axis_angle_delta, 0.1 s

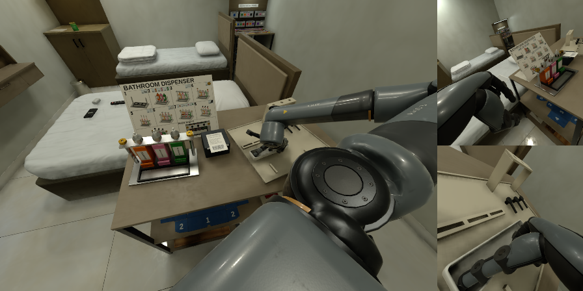R 299 -510 34, -6 -2 -100, 13 -99 2, 92, tips 65 -23 108, 23 30 84, 6 141 112, -13 38 60. L 617 355 304, -16 -30 -94, -68 72 -12, 12, tips 17 -26 124, 25 -67 125, 6 -44 75, -13 -40 66. Base. Head -38 48. Camera 113 -49 565, 53 -41 -74, -62 -79 0

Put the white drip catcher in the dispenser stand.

right position: 0.2 2.2 1.8; rotation: 0.00 0.01 -1.00 1.0; gripper: 9.6; thumb: 0.1 -0.9 -0.6; index: 0.0 0.0 0.0; middle: 0.0 0.7 -0.6; ring: 0.0 0.0 0.0
left position: -0.1 0.1 0.0; thumb: 0.1 0.0 0.0; index: 0.0 0.1 0.0; middle: 0.0 0.0 0.0; ring: 0.0 0.0 0.0
base: 0.0 0.0 0.0
